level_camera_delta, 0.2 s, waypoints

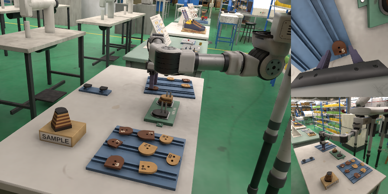R 76 453 1246, 0 100 0, -30 1 -95, 57. Base. Camera 494, 3 39 92, 100 -8 0

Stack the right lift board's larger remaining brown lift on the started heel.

R500509500 B500500500
